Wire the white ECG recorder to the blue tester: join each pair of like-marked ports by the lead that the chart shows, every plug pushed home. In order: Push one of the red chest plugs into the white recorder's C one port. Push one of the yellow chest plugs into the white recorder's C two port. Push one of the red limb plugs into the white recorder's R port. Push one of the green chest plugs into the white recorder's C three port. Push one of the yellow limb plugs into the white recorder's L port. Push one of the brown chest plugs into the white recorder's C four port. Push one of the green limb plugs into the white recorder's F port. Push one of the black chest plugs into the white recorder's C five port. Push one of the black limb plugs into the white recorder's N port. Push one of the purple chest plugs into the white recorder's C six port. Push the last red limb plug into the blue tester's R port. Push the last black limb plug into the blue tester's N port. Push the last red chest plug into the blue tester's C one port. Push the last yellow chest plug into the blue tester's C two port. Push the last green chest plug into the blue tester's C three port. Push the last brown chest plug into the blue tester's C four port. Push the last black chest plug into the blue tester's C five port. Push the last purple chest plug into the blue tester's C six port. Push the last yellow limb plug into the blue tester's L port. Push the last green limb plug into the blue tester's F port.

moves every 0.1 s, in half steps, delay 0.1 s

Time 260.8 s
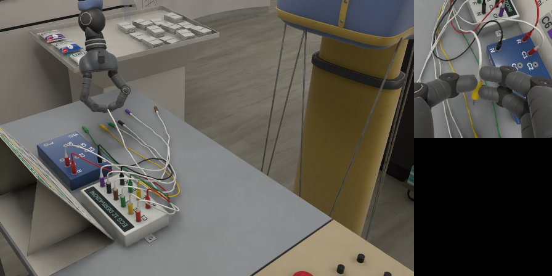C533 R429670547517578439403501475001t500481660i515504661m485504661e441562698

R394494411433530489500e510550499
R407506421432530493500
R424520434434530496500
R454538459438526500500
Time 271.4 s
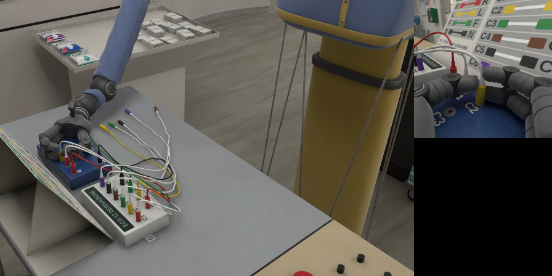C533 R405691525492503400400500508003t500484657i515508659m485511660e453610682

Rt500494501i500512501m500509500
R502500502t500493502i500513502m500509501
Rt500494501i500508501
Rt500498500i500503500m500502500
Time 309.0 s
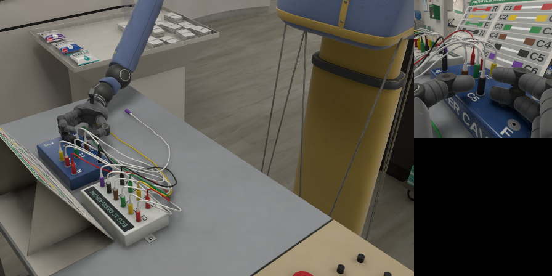C533 R414691549491503400401493509021t500477658i515521660m485521660e466610706

R503492510
hold
hold
hold
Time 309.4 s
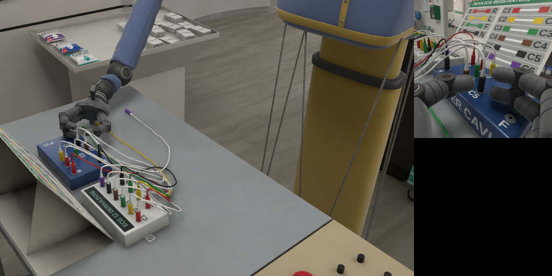C533 R414690551491503400401493508021t500477658i515521660m485521660e466609707

R503472508508500499500t500502500
R502446516516500498500t500504499i500498499m500498499
R504422522524500498500t500502500i500498500m500498500
R506410525530500499500t500503499i500498499m500498499
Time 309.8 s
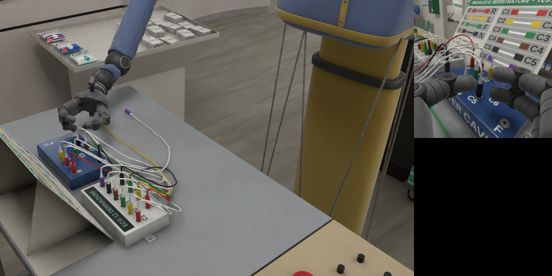C533 R415681553491513401401494508017t500480658i515520659m485520659e462595713

R507408529536494498500t500506497i500495498m500495498
R511420535542486498500t500508496i500494497m500494497
R512432539546478499500t500498501i500501501m500501501
R516456544546472501500t500495503i500503502m500503502
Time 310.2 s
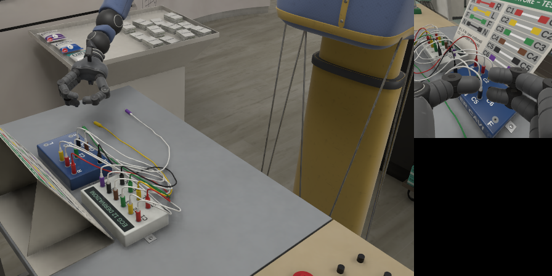C533 R416665560498541409400494499007t500486655i515515657m485515657e456564720

R518478546548466501500
R520488546548464503500
R520488546548462507500
R524492545549462509500
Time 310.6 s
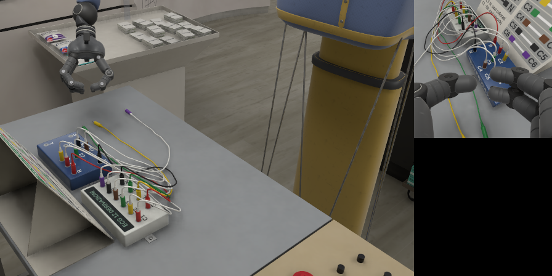C533 R421663571516568429404495474016t500480658i515519660m485519660e454554720

R528494547551460513500
R531496553552458519500
R539506570556460524500
R550522587556464528500
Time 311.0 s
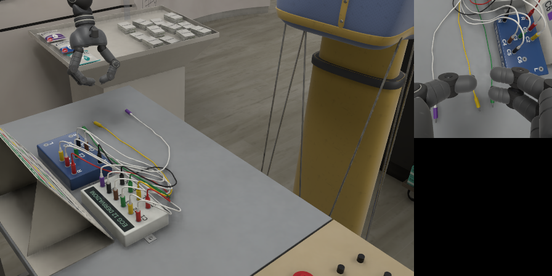C533 R427664584520591463415497447016t500480658i515519660m485519660e450559713

R554540602550474527500
R556554608540488524500
R554564604532496521500
R549568593526500517500
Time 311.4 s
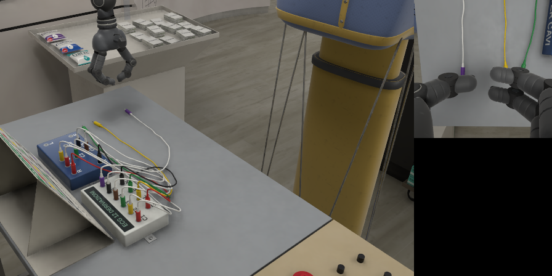C533 R437676607505600492422499437016t500480658i515519660m485519660e451558715

R534566562517502512500
R517560528
R507540507504500500500
R504514500
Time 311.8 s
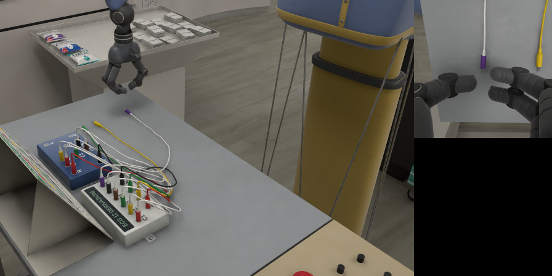C533 R441688615500600500422500438016t500480658i515519660m485519660e451562715

R504500498
hold
hold
hold
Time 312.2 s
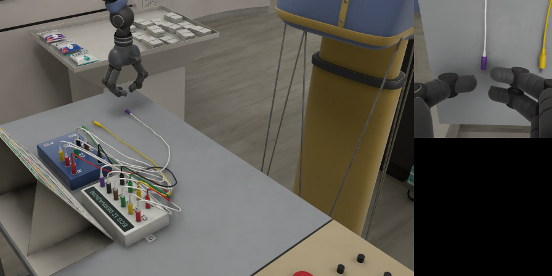C533 R441688615500600500422500438016t500480658i515519660m485519660e451562714

R507528493
R512558485
R516578483
R512576485
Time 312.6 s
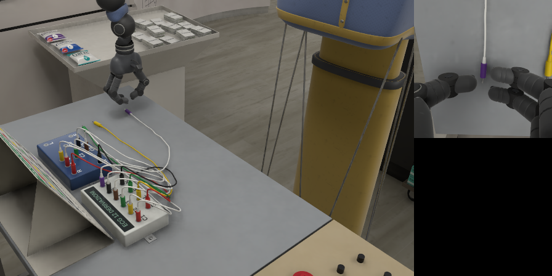C533 R443699613501600500422501438016t500480658i515519660m485519660e451570711

R509560491
R506542497
R506520501
hold
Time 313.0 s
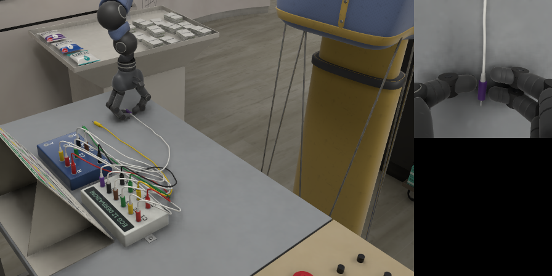C533 R443709612501600500421500438015t500481658i515518659m485518659e451576709

Rm500500501
Ri500500502m500500502
Rt500504501i500497501m500497501
Ri500496501m500496501
Ri500496501m500496501
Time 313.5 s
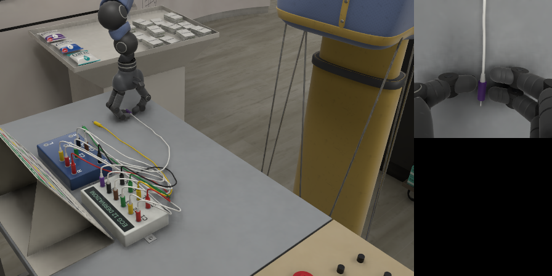C533 R443709612500600500421500438012t500482658i515517659m485517659e451576709

Rt500503501i500496501m500496501
Rt500503501i500496501m500496501
Rt500498501i500496501m500501501
Rt500499500i500500501m500500501
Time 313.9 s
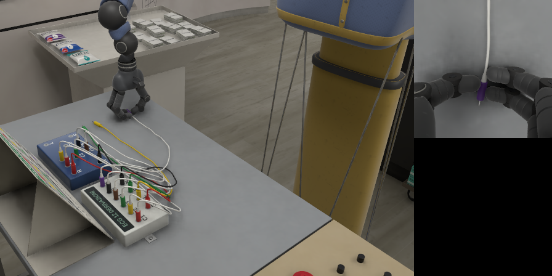C533 R443708612500600500421500438005t500485658i515513660m485514660e451576709

Rt500506496i500495497m500495497
Rt500513493i500490495m500489495
Rt500518489i500486492m500485492
R504498500t500516490i500487493m500486493
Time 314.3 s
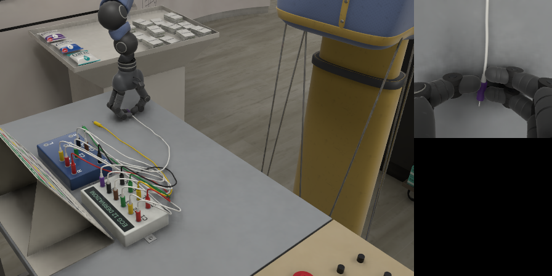C533 R443709612500600500421500438003t500487657i515511659m485512659e452576709

R504484500t500514492i500489494m500488494
R504462500t500511494i500490496m500490496
R504430496t500510495i500492497m500491497
R505408488498500500500t500508496i500493497m500493497
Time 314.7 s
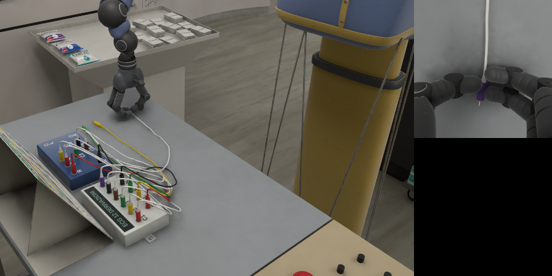C533 R444704612500600500421500438002t500487657i515511659m485512659e451573710

R493398467491502493500t500507496i500494497m500493497
R473400443481504484500
R450414419472506475500
R433432403463508470500t500509495i500493496m500492496
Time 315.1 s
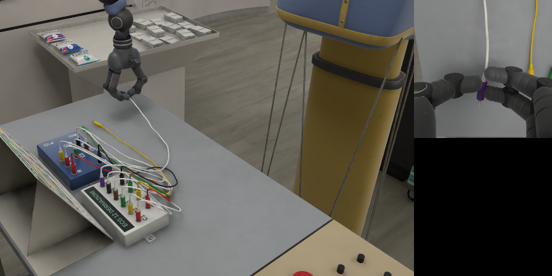C533 R440684603507599491420500440002t500487658i515511660m485512660e450565712

R426446394455510467500e493500489
R424452390451512467500
R425458388449514469500t500510494i500492496m500491496
R427468388445514468500
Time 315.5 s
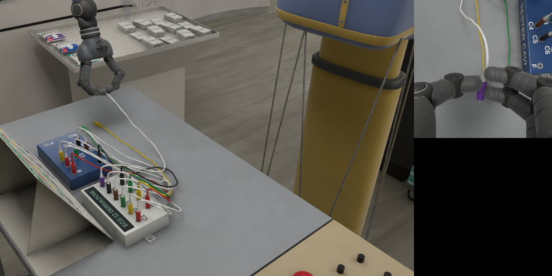C533 R425673580527588460416501446001t500487658i515511659m485512660e448569707

R427478384441516468500
R429490385437518468500t500512493i500491495m500490495
R438508395435518469500
R450526415433518469500
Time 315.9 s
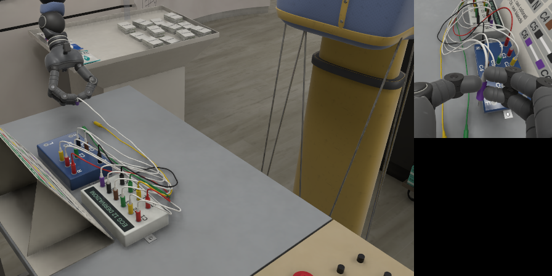C533 R409669555538556426411501455001t500487658i515510660m485511660e448588697

R471548451438516474500t500513492i500489494m500489494
R490564483446514479500
R500560498457512484500
R506548501467510489500t500514491i500488494m500488494
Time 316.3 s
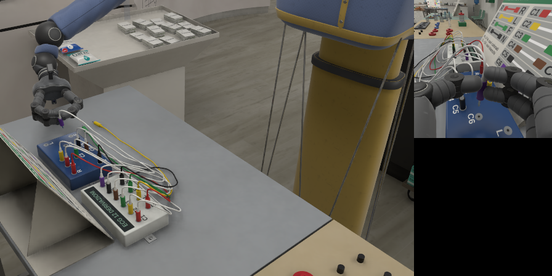C533 R403678546537515408407501462001t500487658i515510660m485511660e456611687

R504526500480508494500
Rt500515490i500487493m500487493
hold
Rt500517489i500487492m500486492
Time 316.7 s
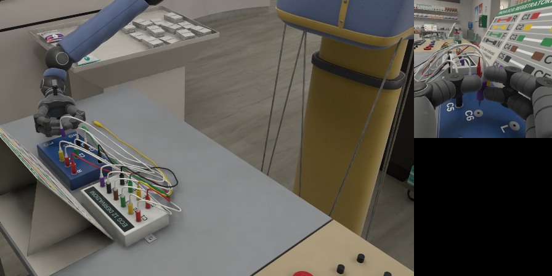C533 R403683545534503406406500466001t500487659i515510660m485511660e460618685

hold
R504498500
R504506502t500518488i500485491m500485491
R502514504
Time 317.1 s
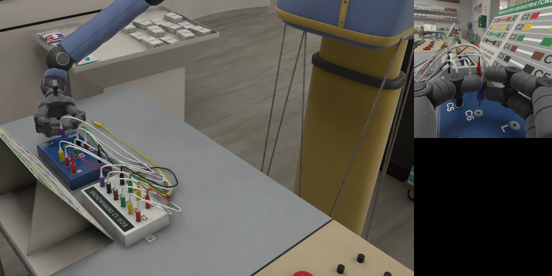C533 R403684546534503406406500466001t500487659i515510660m485511660e460618685

R502514500
R505510494
R509508493
R507506493
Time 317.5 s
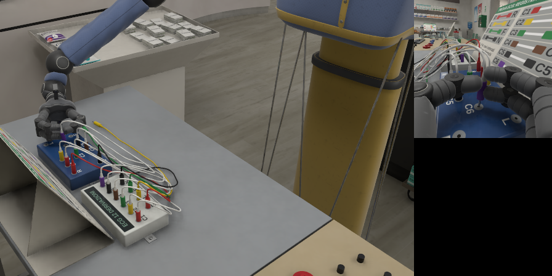C533 R404687545534503406406500466001t500487659i515510660m485511660e460619682

R504504496
R502504500500500502500
R503504510499500506500
R504504517497500510500
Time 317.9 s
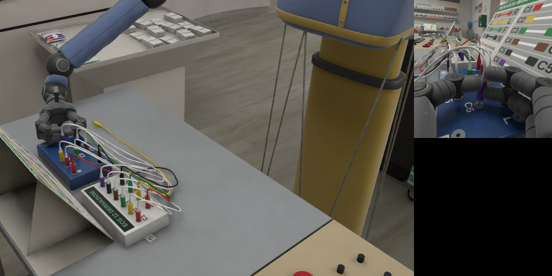C533 R404689545534503406406498466001t500487659i515510660m485511660e460619682

R505504515497500508500
Rt500519487m500483491
hold
hold
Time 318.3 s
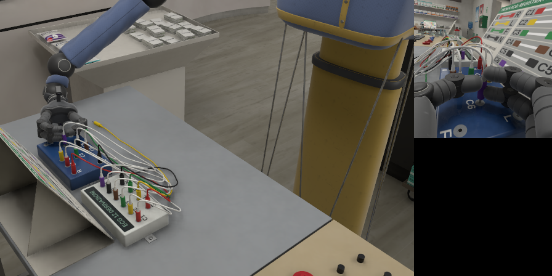C533 R404689546534502406406495466001t500488660i515510660m485512661e460619682

R501508506
R502514504
R502514504
R503516506
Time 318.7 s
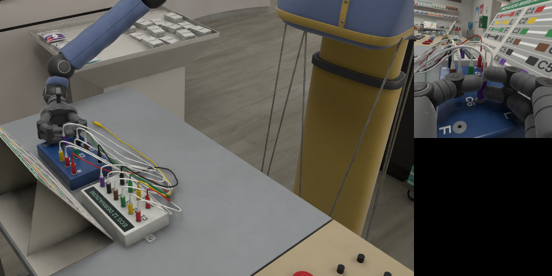C533 R404690546534502406406495466001t500488660i515510660m485511661e460620681

R503518506
R502516504
R501514506
R501512506
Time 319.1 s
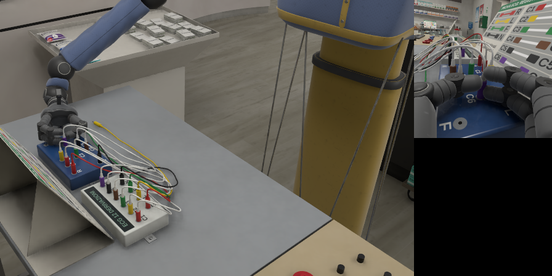C533 R404691546534502406406494466001t500487660i515510661m485511661e459620680

R504506504i500484491
R504500504
R501498506
hold
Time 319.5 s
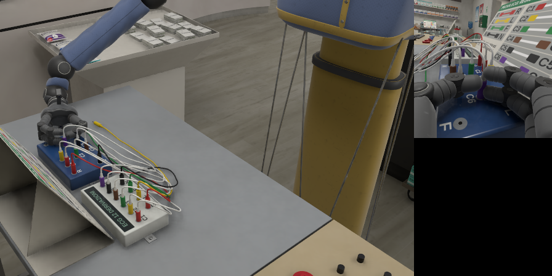C533 R404691546534502406406495466000t500487660i515510661m485511661e460620681

R504498504
hold
Rt500520486
Rt500513490i500490493m500489492
Rt500501496i500502497m500500496
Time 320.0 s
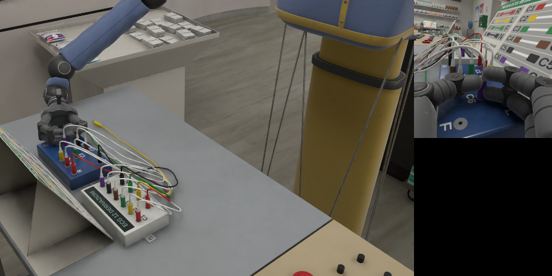C533 R404691546534502406406495466001t500487660i515510661m485511662e460620681

Rt500491500i500510499m500508498
Rt500490500i500511500m500510499
Rt500490500i500510501
Rt500496500i500504501m500504501
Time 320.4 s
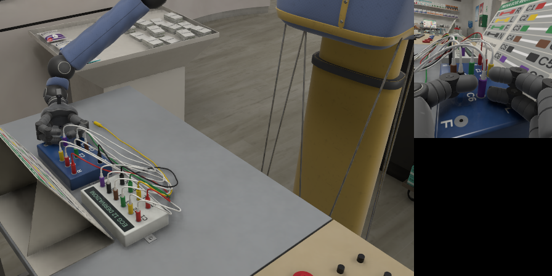C533 R404691547534503406406495466019t500478659i515519660m485520660e460620681

Rt500500499i500501500
R504494502
R499492510
R496490518
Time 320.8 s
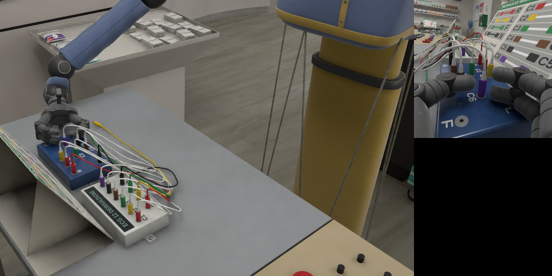C533 R404691548534503406406495466020t500478658i515521660m485521660e460619682

R496490522
R498492520
R499494512
hold
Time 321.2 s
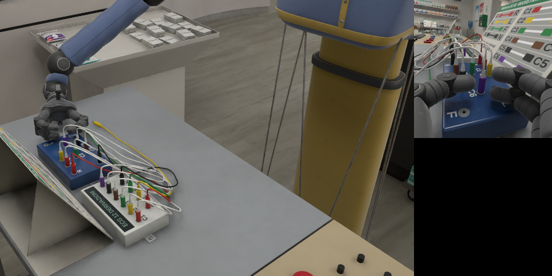C533 R402690551534503406406495466020t500478658i515521660m485521660e460618684

R504496500
hold
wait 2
R501472506508500503500t500501500i500499500m500499500e488472519
R499446514517500508500t500504498i500497498m500496498
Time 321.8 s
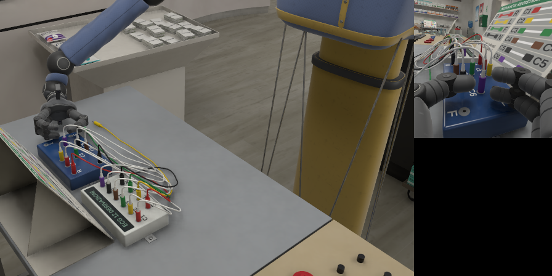C533 R402690551534503406406495466020t500478658i515521660m485521660e459616686

R494416523525500511500t500502499i500499499m500498499
R495400528533498513500t500505498i500496498m500496498
R497394532543492516500t500507497i500495498m500495498
R502408536550486519500i500494498
